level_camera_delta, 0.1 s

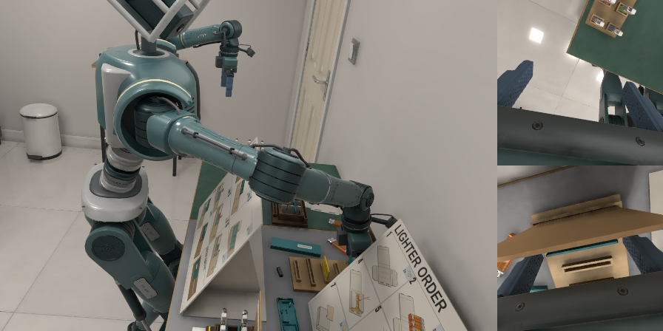R 345 659 785, 21 98 0, 1 0 -100, 99. L -38 427 1434, 0 100 0, 20 0 -98, 110. Base. Camera 708, 5 46 89, 99 -11 0

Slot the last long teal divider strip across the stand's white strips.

R500500500500500500482 L500500500
